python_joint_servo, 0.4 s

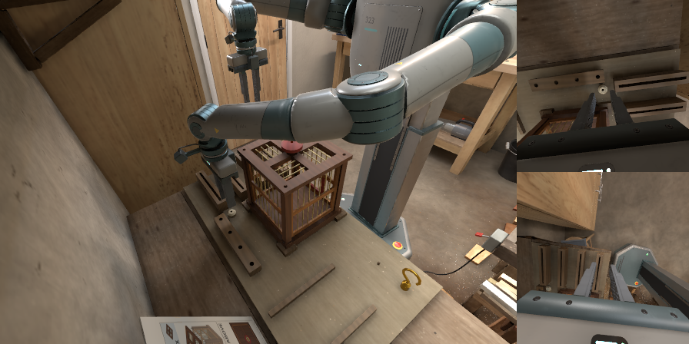R joints 108 51 -103 129 -81 83 -18, 470 -233 246, 0 0 -100, -100 -8 0, 32. L joints 87 10 -101 67 92 -78 -118, 707 22 97, -1 1 -100, 8 -100 -1, 35. Torso joints 792. Base. Camera 826 526 623, -31 -69 -65, -87 48 -9
right.servo_j([1.882, 0.886, -1.804, 2.255, -1.419, 1.452, -0.308])
right.gripper.move(0.032)
left.servo_j([1.514, 0.172, -1.761, 1.164, 1.597, -1.370, -2.064])
left.gripper.move(0.035)
torso.move(0.792)
base.move(0.000, 0.000, 0.000)

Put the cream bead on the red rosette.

left.servo_j([1.479, 0.172, -1.764, 1.159, 1.570, -1.338, -2.079])
